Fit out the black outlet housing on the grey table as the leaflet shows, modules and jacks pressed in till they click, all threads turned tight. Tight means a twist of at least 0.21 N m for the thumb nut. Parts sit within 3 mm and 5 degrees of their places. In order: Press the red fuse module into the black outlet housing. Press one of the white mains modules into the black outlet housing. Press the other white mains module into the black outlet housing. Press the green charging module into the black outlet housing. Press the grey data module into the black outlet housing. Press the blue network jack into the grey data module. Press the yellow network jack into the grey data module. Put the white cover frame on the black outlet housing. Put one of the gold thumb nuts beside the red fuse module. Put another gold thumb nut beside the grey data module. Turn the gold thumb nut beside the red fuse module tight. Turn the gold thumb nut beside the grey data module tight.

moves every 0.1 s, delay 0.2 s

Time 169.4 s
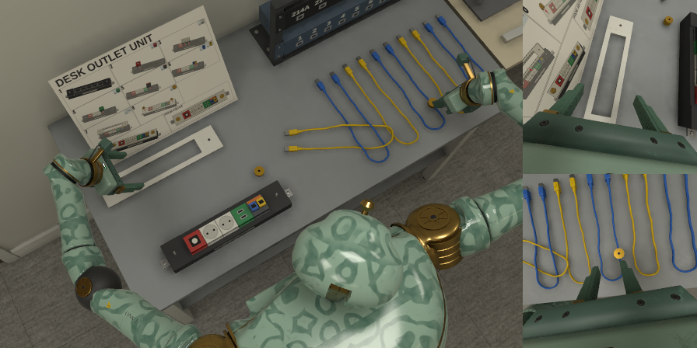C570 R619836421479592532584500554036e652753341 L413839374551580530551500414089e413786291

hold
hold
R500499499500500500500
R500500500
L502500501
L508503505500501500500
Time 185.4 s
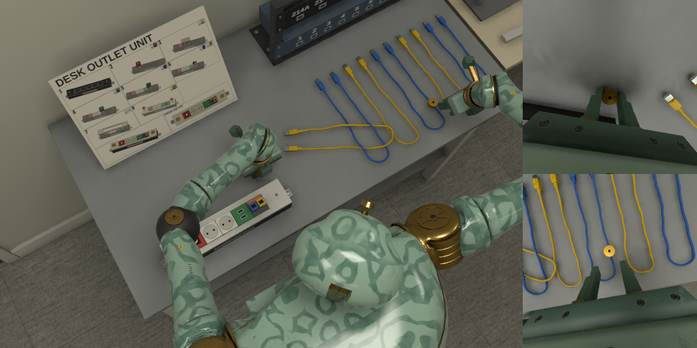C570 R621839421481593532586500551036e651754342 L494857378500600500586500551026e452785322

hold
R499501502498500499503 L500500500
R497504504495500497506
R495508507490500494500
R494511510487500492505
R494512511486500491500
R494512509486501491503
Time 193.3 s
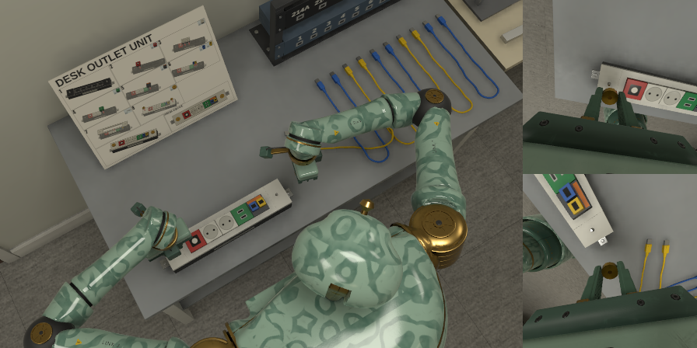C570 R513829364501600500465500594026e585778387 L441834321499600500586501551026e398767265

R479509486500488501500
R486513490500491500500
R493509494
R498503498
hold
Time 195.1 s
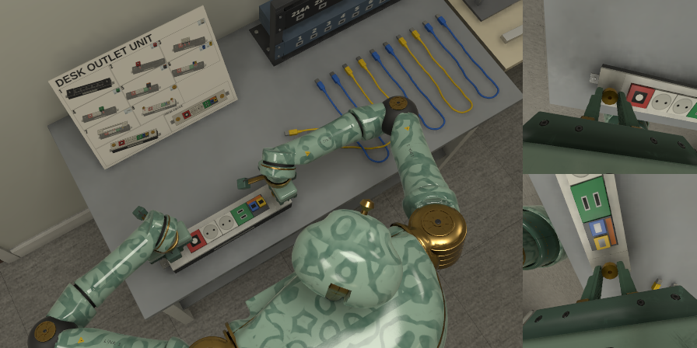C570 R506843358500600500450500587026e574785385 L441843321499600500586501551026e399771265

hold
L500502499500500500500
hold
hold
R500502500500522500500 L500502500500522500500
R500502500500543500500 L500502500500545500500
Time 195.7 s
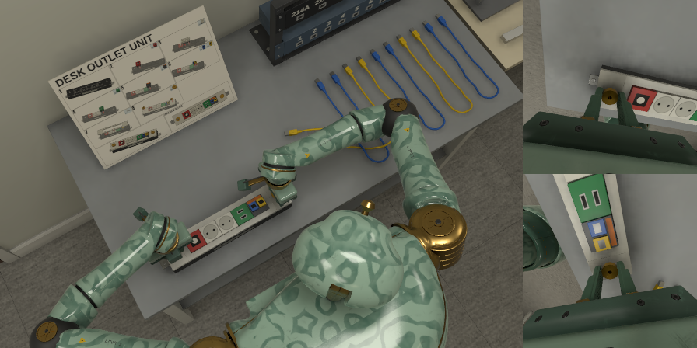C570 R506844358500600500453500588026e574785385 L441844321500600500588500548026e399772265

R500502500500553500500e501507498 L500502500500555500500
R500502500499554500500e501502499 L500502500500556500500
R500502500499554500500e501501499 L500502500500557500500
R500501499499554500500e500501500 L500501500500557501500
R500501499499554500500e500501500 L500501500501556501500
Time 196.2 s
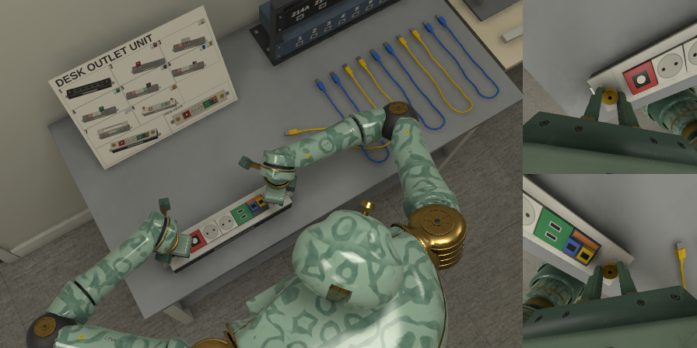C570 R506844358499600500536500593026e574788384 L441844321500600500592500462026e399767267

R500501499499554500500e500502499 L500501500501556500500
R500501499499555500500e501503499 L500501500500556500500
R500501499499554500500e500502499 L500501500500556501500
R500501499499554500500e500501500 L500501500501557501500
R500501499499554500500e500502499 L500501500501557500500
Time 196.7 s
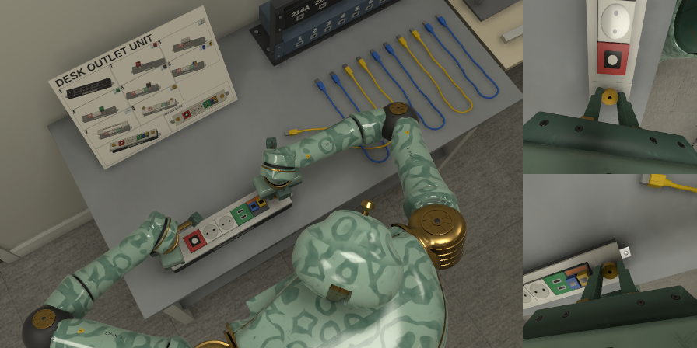C570 R506844358500600500598500522026e574788384 L441844321500600500516500401026e399761269

R500501499499554500500e501502499 L500501500500556500500
R500501499500554500500e500501499 L500501500500556501500
R499501499500554500500e500501500 L500501500501556500500
R499501499499554500500e500505498 L500501500500556500500e501494503
R499501499499554500500 L500501500500556501500
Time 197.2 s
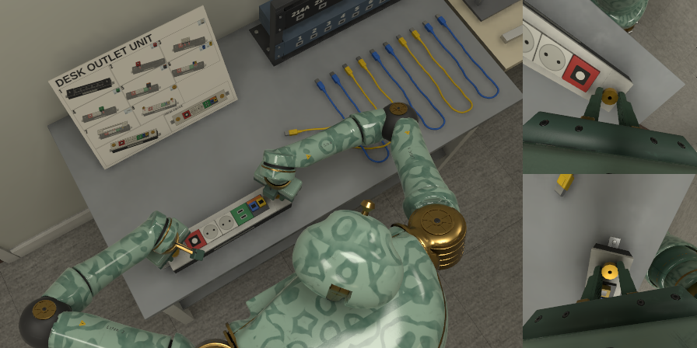C570 R506844358500600500566500425026e574789384 L441844321500600500418500443026e400755272

R499501499500551501500 L500500500501552500500e501494502
R499498499500533501500 L500498500500533500500
R499496499 L500496500500513500500
L500495500
hold
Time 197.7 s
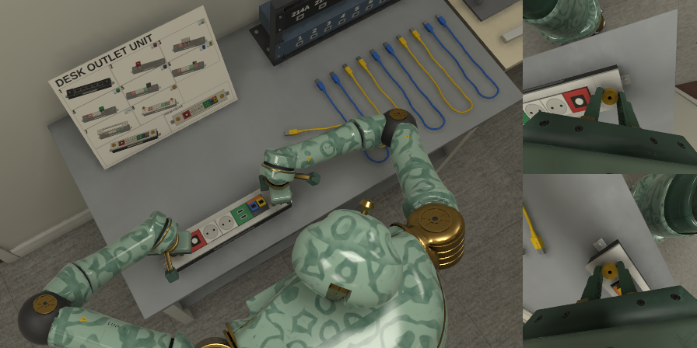C570 R506844358500600500513500401026e575794382 L441844321500600500400500499026e400752273

hold
R501499499500500500500 L501499499
hold
hold
R500499499
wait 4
R500498499500478500513 L500497500500478500513
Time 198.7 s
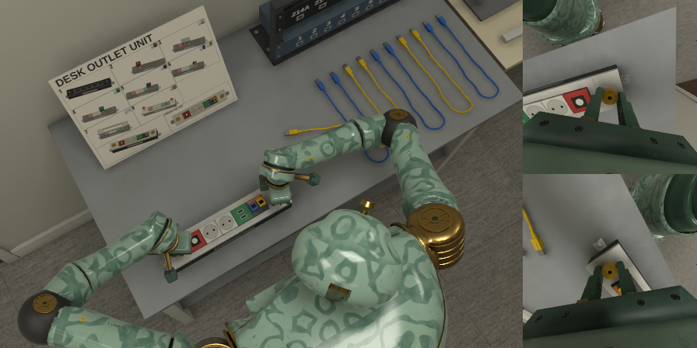C570 R506844358500600500513500401026e575793382 L441844321500600500400500499026e400752273

R499496499500456500500 L500496500500456500500
R499496500500446500500 L500496500500447500500
R500499500500446500500 L500499499500446500500
R500500500500446500500 L500500500500446500500
R500500500500445501500 L501500500500446500500
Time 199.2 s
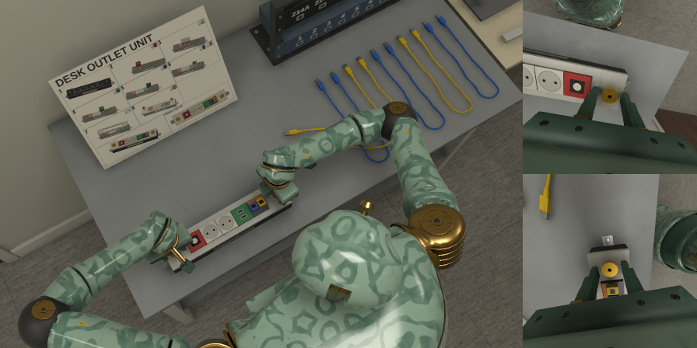C570 R506843358500600500575500433039e574786385 L441843321500600500424500435039e399756271

R500499499500445501500 L501500500500446500500
R501499499500446500500 L500500500500446500500
R500499500500446500500 L500500500501446500500
R500500500500445500500 L500500499501446500500
R500500499501445500500 L501500499500446499500e499509495
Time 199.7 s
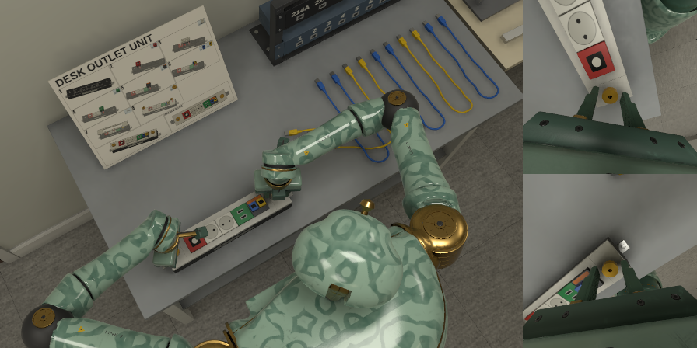C570 R506843358500600500596500527039e572777387 L441843321500600500513500401039e399763268

R500500499501446500500 L500500500500446499500
R500499500500446500500 L500500500500446500500
R500499500500446500500 L500500499500447500500
R500499500500445501500 L501500499500446500500
R500500500500445501500 L501500500500446500500
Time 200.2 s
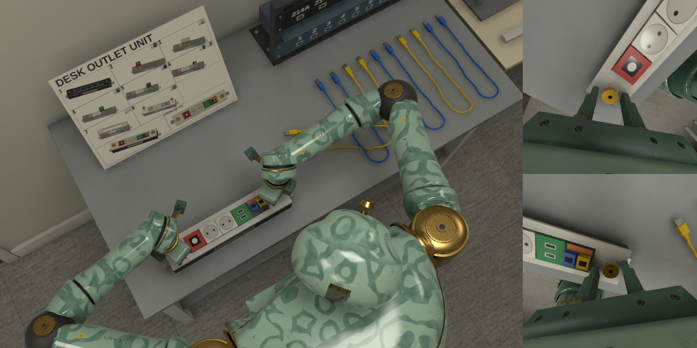C570 R506843358500600500529500596039e569768388 L441844321500600500590500456039e398768266

R500500500501445500500 L500500500500447500500
R500500499501446500500 L500500500500446500500
R500499499500446500500 L500500499500446500500e501508497
R500499500500445500500 L500500500500446500500
R500500500500445500500 L500500500500447500500
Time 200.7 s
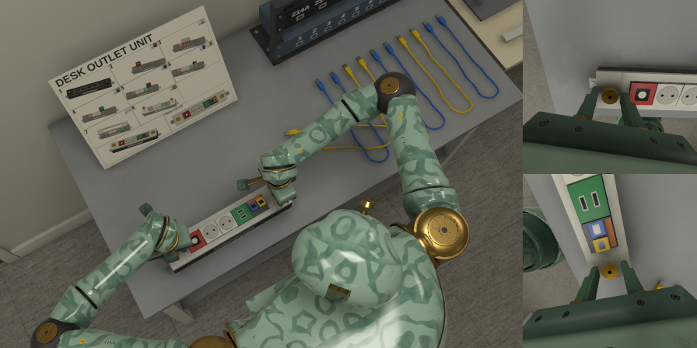C570 R506844358500600500435500576039e566761388 L441844321500600500586500552039e399774264

R500500499500446500500 L501500499500447500500
R500499499501446500500 L501500500500446500500
R500499500501445501500 L500500500500446500500
R501500500500445500500 L500500500500446500500
R501500500500446500500 L500500499500446500500
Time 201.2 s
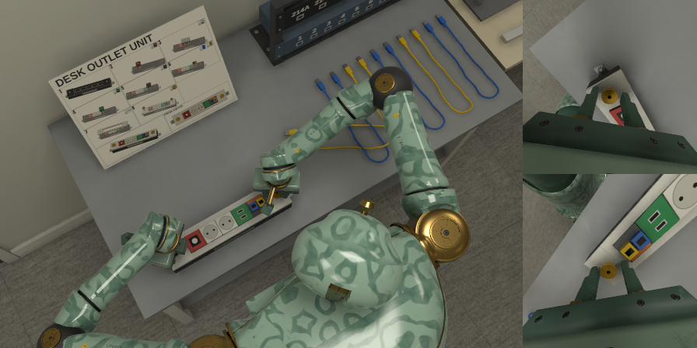C570 R506844358499600500403499476039e563753387 L441844321500600500495500600039e400780262

R500500500501446500500 L500500499500446499500e503509497
R500500499501453500475 L501500500500454499475
R500499499500490500500 L500500500500491500500
R500499500499531500500 L501500500500532501500
R499499498499552500500 L500500500501553501500
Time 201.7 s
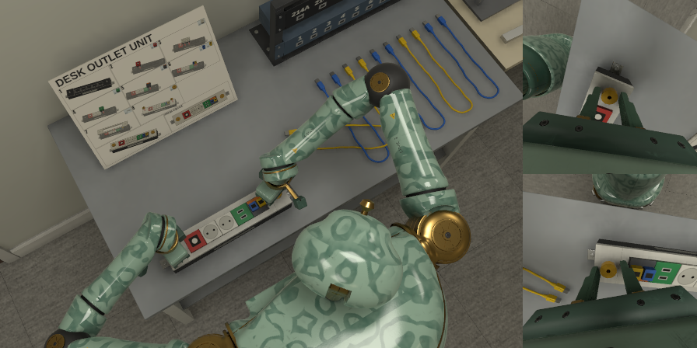C570 R506844359500600500437500422027e560749386 L441844321500600500436501577027e401784261

R499499498499557500500 L500500500501557500500
R499499498499558500500 L500500500501557500500
R499499498499558500500 L500500500501557501500
R498499498499558501500 L500500500501557501500
R498499498499557501500 L500500500501556500500
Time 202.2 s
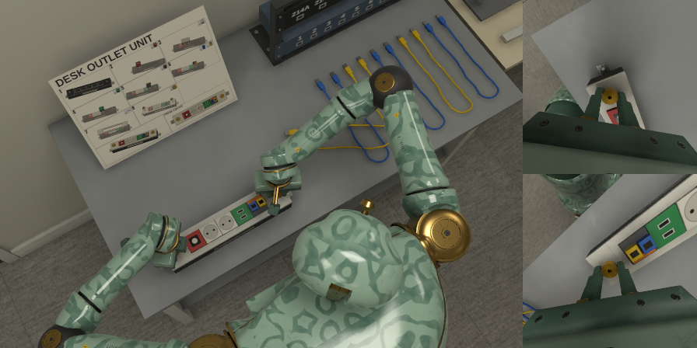C570 R506844359500600500400500510027e564755387 L441844321500600500530500595027e400779262

R498499498499557501500 L500500500500556500500e498486505
R498499498499558501500 L500500500501556500500
R498499498499558501500 L500500500501556500500
R497499498499557501500 L500500500500556500500
R497499499499557501500 L500500500500556500500
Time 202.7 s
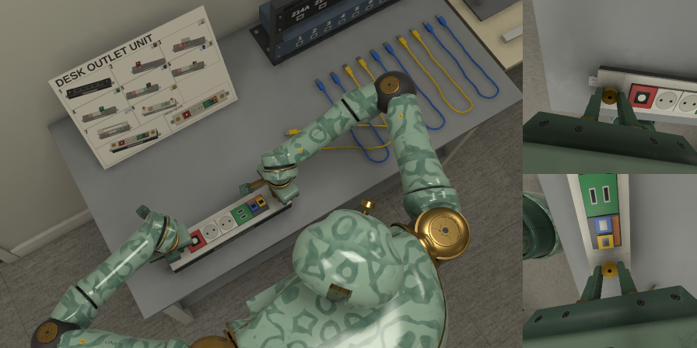C570 R507844358500600500457500590027e567763388 L441844321500600500597500523026e399772265

R497499499499557501500 L500500500501556500500
R498499499499558501500 L500500500501556500500
R498499499499558501500 L500500500501556500500
R498500500499557501500 L500500500500556501500e499486505
R498500500500557501500 L500500500500556501500
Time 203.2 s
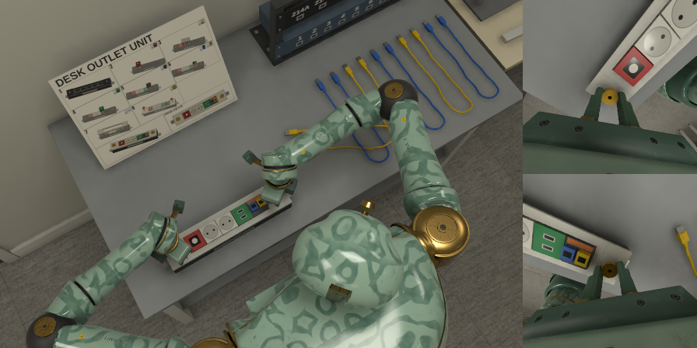C570 R506844358500600500563500578027e570771388 L441844321500600500563500422026e398767266

R498500500500558501500 L500500500500556500500
R498500500500558501500 L500500500500556500500
R499500501500558501500 L500499500501556500500
R499500501499558501500 L500499500501556500500
R499500501499558501500 L500499500501556501500e502484507
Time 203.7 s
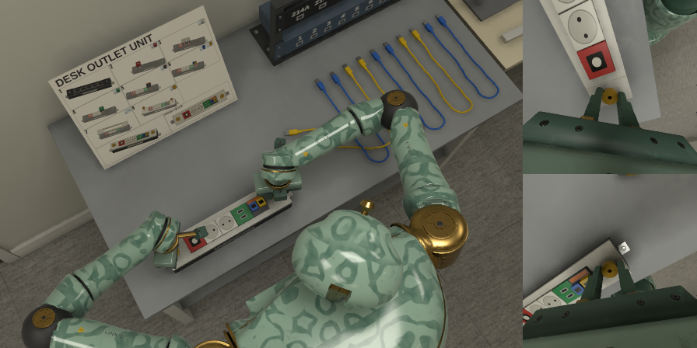C570 R506844358500600500600500497027e572781386 L441844321500600500475500403026e399761269

R500500501500557500500 L500499500501556501500
R500500501500557500500 L500499500500556501500
R500500500500557500500 L500499500500556500500
R501500500500557500500e503515493 L500499500500556500500
R501500500500552500500 L500499500500552501500
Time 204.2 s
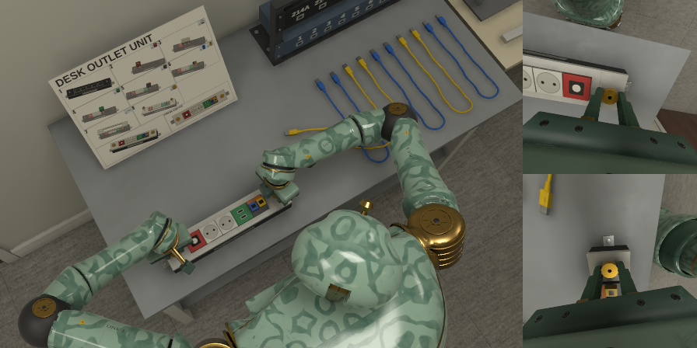C570 R506844358500600500547500412027e574791383 L441844321500600500404500471026e400754273

R501500500500533500500 L500499500501533501500
R501500500500513500500 L500499500501513500500
L500499500500502500500
hold
hold
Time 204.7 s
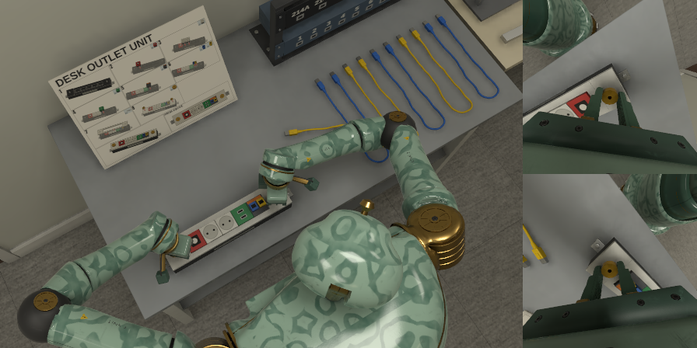C570 R506844358500600500498500400027e575795381 L441844321500600500402500521026e401751275

R501500500500477500512 L500499500500477500513
R501500500500454500500 L500499500500454500500
R501499499500444500500 L500500500500445500500
R500499499500444500500 L501500499500445500500
R500499499500444500500 L501500499500444500500
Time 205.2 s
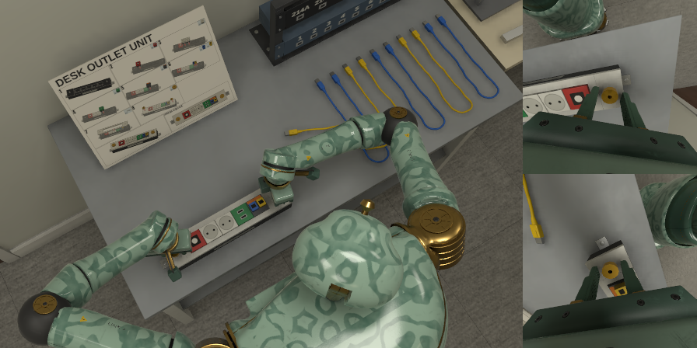C570 R506844358500600500549500413039e574790383 L441844321500600500405500469039e400754273

R500499500500444500500 L500500499500444499500
R500499500500444501500 L500500500500444499500
R500499500500444501500 L500500499500444500500
R500500499501444500500 L501500500500444500500
R500500499501444500500 L501500500500444500500
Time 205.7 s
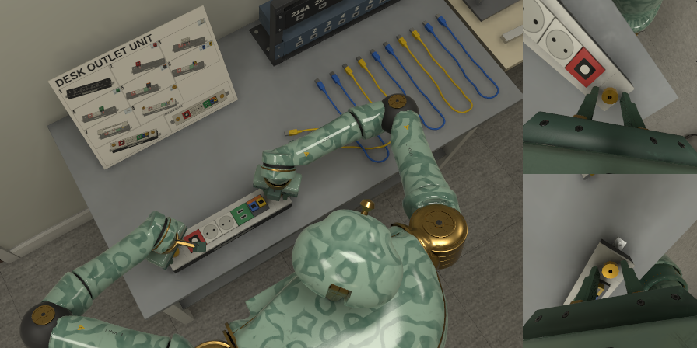C570 R506844358499600500600501497039e573780386 L441844321500600500477500403039e399761269

R500499500500445500500 L500500500500444500500
R500499500500445500500 L500499499500445500500e499509495
R500499500500444500500 L500499499500445500500
R500499499500444501500 L500500500500444500500
R500499500500444501500 L500500500501444500500
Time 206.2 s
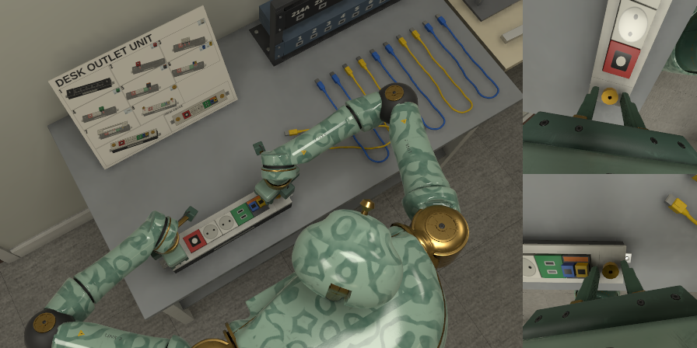C570 R506844358500600500554500584039e570771388 L441844321500600499571500430039e399767267

R500500499501444500500 L501500500501444500500
R500499499501445500500 L501500500500444499500
R500499500500445500500 L500500499500444499500e501509497
R500499500500444500500 L500500499500445500500
R500499500500444500500 L501500500500445500500
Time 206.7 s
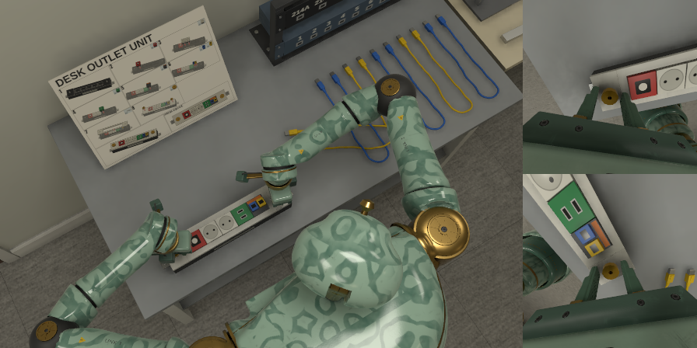C570 R506844358500600500457500590039e567763388 L441844321500600500597500525039e399773264

R500499499500444500500 L500499500500444500500
R500500500500444501500 L500499499500444500500
R500500500501444501500 L500500499500444500500
R500499500501444500500 L501500500500444499500
R500499499501445500500 L500500500500445499500
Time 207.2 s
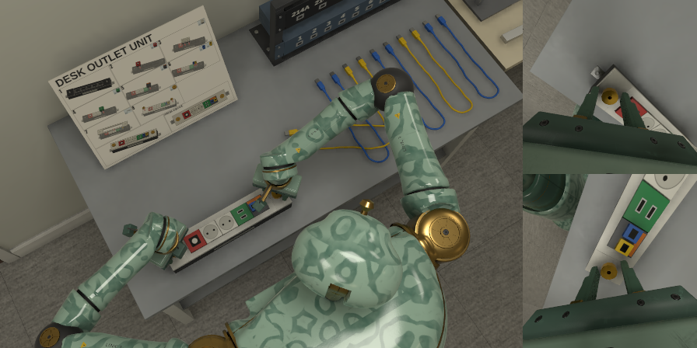C570 R506844358499600500400499509039e564755387 L441844321500600500529500596039e400779262

R500499499500444500500 L500500500500445500500e503509498
R501500499500444500500 L501500500499444500500
R500500500501452500475 L501500500500451500475
R500500500501490500500 L500500499500490500500
R500499500500531500500 L500500499500531500500
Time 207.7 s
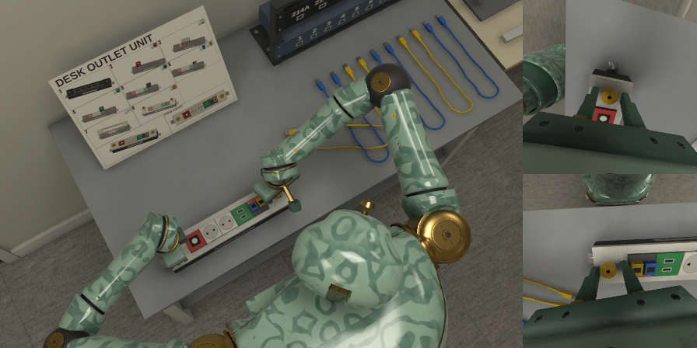C570 R506844359500600500439500421027e560749385 L441845321500600500434500575039e401785261

R499499498499552500500 L500499500500552500500
R499499498499557500500 L500499499500556500500
R499499498499558501500 L500499499500556500500
R499499498499558501500 L500499500501556500500
R498499497498557501500 L500499500501556500500
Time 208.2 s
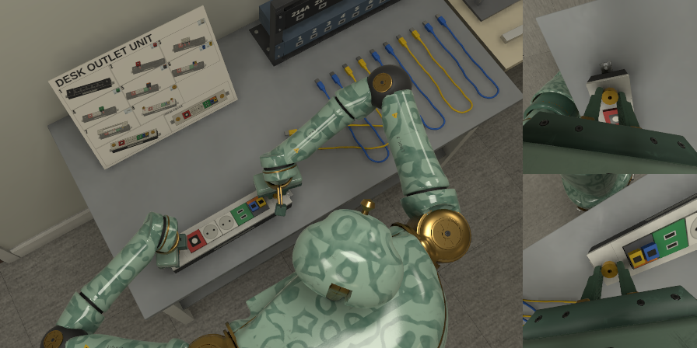C570 R506844359500600501400500491026e563754387 L441845321500600499512501599026e400780262

R498499497498557501500 L500499500501556501500e497485505
R498499498499557501500 L500499500501556501500
R498499498499558501500 L500499500501556500500
R498499498499558501500 L500499500500557500500
R497499498499557501500 L500499500501557500500
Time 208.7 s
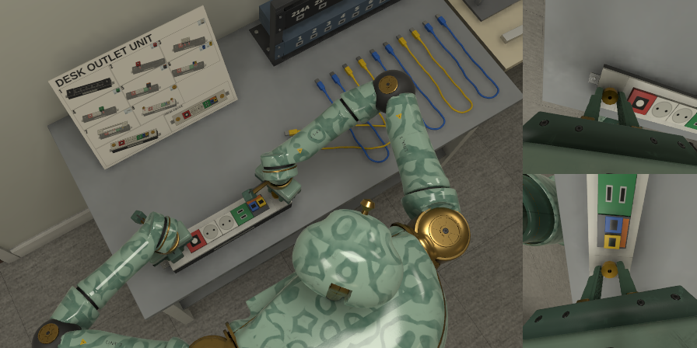C570 R507844359501600500441500581026e566761388 L441845321500600500591500541026e399774264

R497499499499557501500e505514500 L500499500501556500500
R497499499499557501500 L500499500501556500500
R497499499499558501500 L500499500500556500500
R497499500500558501500 L500499500500556501500
R498499500500558501500 L501499500501556500500e500486505
